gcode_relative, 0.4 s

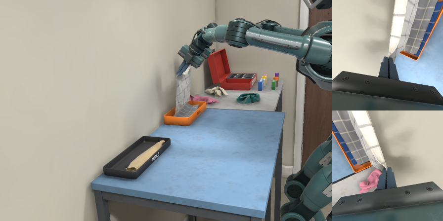R 690 -197 263, 62 0 -78, 78 1 62, 2. L 669 22 252, 63 0 -78, -78 0 -63, 2. Base. Camera 124 1398 499, 40 -87 -28, -92 -40 -7

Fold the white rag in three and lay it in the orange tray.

T1 G91 G1 X-13.3 Y-0.3 Z-7.7 A0.1 B0.5 C0.0 S0.0
T2 G91 G1 X-13.3 Y0.4 Z-7.0 A0.1 B0.5 C0.0 S0.0
